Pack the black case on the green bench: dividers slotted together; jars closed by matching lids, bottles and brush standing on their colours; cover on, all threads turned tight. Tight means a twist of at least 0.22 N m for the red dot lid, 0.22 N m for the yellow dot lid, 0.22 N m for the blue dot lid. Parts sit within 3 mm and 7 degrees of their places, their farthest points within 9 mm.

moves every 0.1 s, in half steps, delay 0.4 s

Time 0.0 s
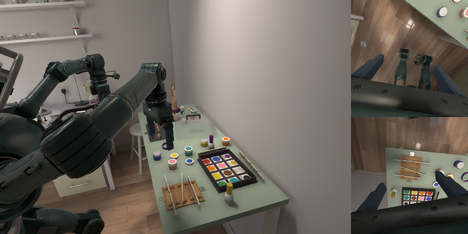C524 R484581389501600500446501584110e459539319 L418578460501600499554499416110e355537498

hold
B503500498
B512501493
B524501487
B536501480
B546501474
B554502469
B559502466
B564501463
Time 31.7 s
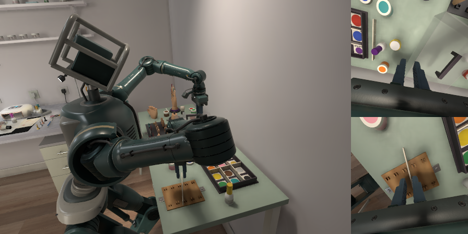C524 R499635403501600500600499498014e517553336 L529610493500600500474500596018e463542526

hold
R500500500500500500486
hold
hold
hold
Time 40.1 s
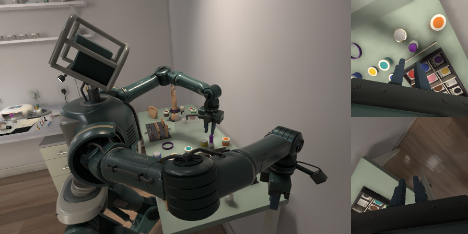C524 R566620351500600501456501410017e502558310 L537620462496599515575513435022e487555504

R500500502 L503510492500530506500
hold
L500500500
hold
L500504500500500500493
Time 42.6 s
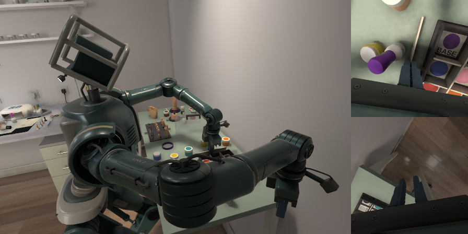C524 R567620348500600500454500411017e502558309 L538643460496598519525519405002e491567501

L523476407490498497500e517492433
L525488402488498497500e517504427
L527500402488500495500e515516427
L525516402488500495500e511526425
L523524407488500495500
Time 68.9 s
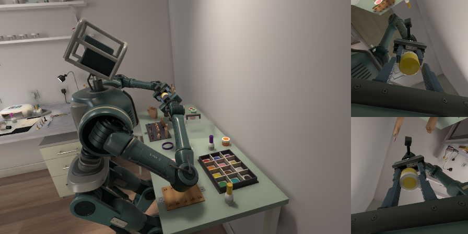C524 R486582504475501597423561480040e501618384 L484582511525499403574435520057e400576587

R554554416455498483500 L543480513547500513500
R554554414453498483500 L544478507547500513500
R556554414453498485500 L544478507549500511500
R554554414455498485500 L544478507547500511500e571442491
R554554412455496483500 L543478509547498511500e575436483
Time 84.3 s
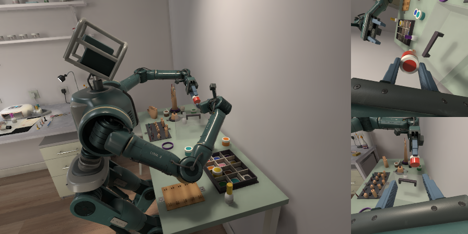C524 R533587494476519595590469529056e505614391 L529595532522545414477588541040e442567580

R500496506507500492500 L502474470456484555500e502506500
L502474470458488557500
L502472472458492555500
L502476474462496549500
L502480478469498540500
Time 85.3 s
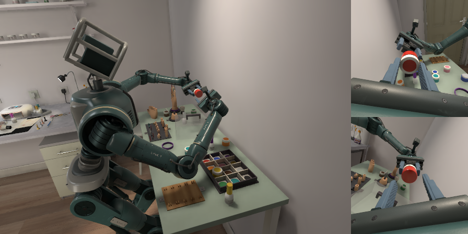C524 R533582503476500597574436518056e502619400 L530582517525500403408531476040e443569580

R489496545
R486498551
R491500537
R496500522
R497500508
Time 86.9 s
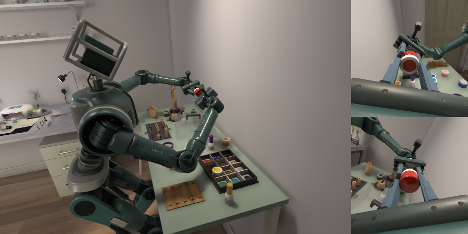C524 R530581513476499597574436518041e503617407 L530582517525499403408530476040e443569580

R500500500475500602500 L500500500522500411500e500514500
R500500500475500602500 L500500500522500411500
R500498498475500602500 L500498500522500411500
R500500500475500600500 L500498500520500411500
R500500500475500600500 L500500500520500411500
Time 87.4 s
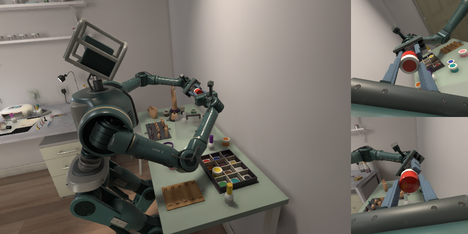C524 R530581513476500597597508524041e505615404 L530582517525499403447584486040e443574580

R500500500475498602500 L500500502522500409500
R500500498475498602500 L498500500520500411500e498516500
R500500498475500602500 L500500500520500411500
R500498498475500602500 L500498500520500411500
R500498498475500600500 L500500502520500411500
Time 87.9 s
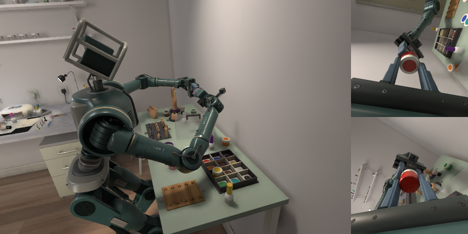C524 R530581514476500597549586512041e507611400 L530582517525499403525597506040e442579580

R500498498475500602500 L500500502522498409500
R500498498477500601500 L500500502522498409500e496514500
R502498498477500603500 L500500502522498411500
R502498498475500602500e507482490 L500500502522500411500
R502500496475500602500 L500502502522500411500
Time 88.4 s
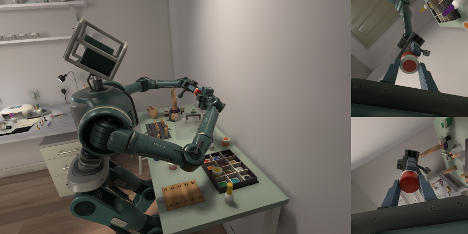C524 R530581514476500597460591490041e510604396 L530582517525499403587545522040e442584580

R502500496477500597500 L500502502522498415500
R502498496483500567500 L500500504514498441500
R502498498492500533497 L500498504506498466500
R502500498497502514500 L502500504503498484500
hold
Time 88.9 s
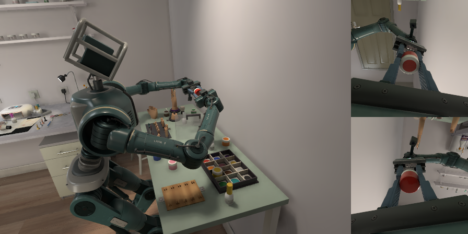C524 R530582514476500597405519476042e512599394 L530582517525499403590464523041e443589579

hold
hold
hold
R502500496502502504516
hold
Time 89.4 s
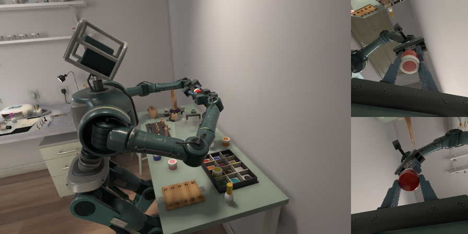C524 R530581514475500597403496475041e512597393 L530582517524499403581446521040e443590579

R502500498
L498498500500500500500
hold
hold
hold
R506500468498500500500 L497474514502500500500
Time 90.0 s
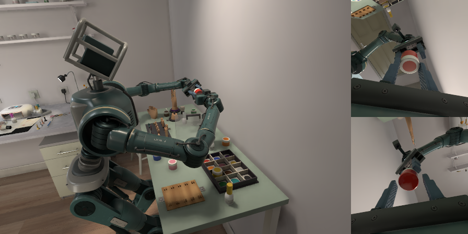C524 R530581513476499597403495476057e512598393 L530582518525499403580444522040e442590579

R515498435496500500500 L493456520506500500500e495468508
R522494409486500495500 L493480487524500504500
R523488401472498492500 L498522444540500507500
R523482395461498489500 L504550418548502507500
R521482399453500489500 L504562412548502507500
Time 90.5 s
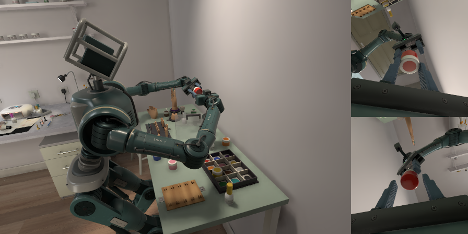C524 R532581507476500597403494476057e511597387 L529577520525501403580444521040e442587580

R519480401451500489500 L504568410548502507500
R519480401451500489500 L504566414548502505500
R521478397451500487500 L504566412550502507500e557444462
R521478397451498487500 L502564414550502507500
R521478399451498489500 L502564416550502507500
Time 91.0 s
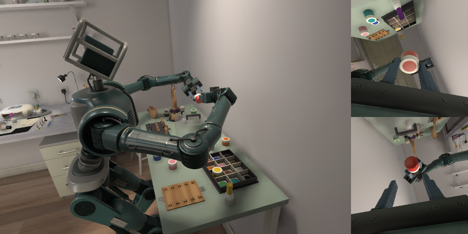C524 R537577480478536591403495478057e509577369 L529589500522540411584446497040e449578577

R521476399451500489500 L502564416548504507500
R521476397451500487500 L504562416547504509500
R521476397451498487500 L504560418547504509500
R521476397451498489500 L502560420547504509500
R521474397451498489500 L502560418547504509500
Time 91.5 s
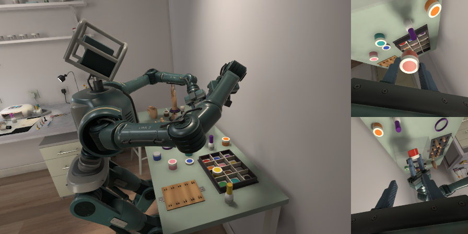C524 R543571452484574565402496480057e505560364 L530606477516576438587459472040e467564562

R521474395449498486500e483446509 L502560416547506509500
R523474395451498487500e475438506 L502556418547506509500
R521474407457498489500e473438508 L501550428541504509500
R515480425465500491500e475450508 L500540440532504508500
R509488459478500494500e486470505 L499522464518504505500
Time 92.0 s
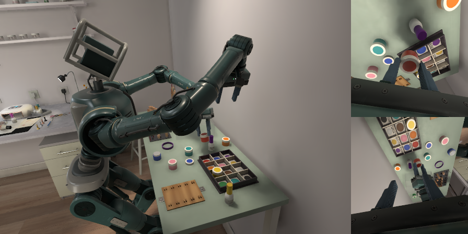C524 R548564424494596526402498481057e501547366 L531623455506597476588483455040e483557527

R505496486
hold
hold
hold
hold
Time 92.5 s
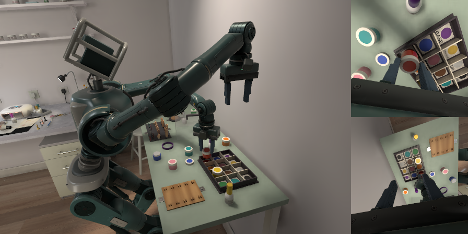C524 R551559408500600500402500481057e496536367 L531631443500600500587500451040e486561500

hold
L500500498
hold
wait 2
L498514500492500503500
L498528500485500509500
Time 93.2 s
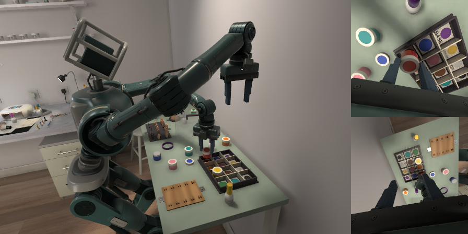C524 R551560408500600500402500481057e496536367 L531631442500600500587500450040e486561500

L500538500487500507500
L500538500
L500526500
L500512500500500500513
hold
R500500500
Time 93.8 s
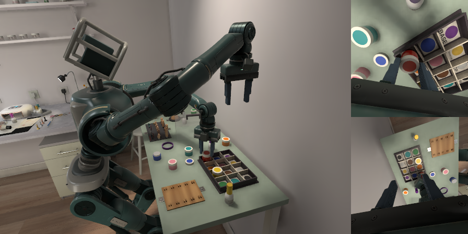C524 R551560408500600500402500481057e496536367 L531637442496600492587500451040e487567503

hold
hold
hold
hold
L500470506500500500503
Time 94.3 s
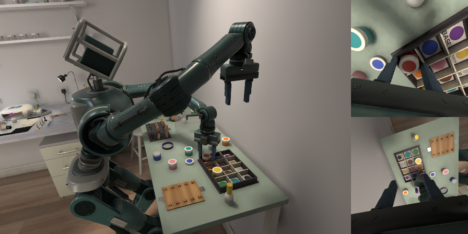C524 R551560408500600500402500481057e496536367 L531640442496600492587500451053e487568503

L501442520
L500434552
L498442582502498498500
L497452600
L499456606e478460589
L499460606502500500500
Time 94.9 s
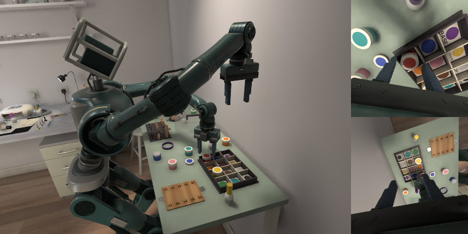C524 R551560408500600500402500481057e496536367 L531632445496600492587500450056e486562508

L499460604
L499460606502500500500
L498462608504498500500
L498470608
L498478608
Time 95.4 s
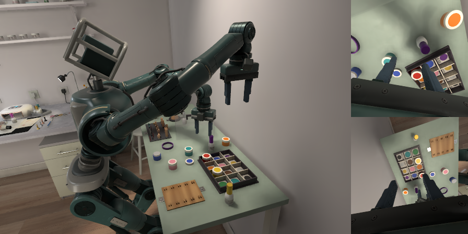C524 R551560408500600500402500481057e496536367 L530619472498600493587499451056e481552531

L498486612502500500500e460494561
L496494612e460496555
L498498612502498500500
L498500612502498498500
L498504614
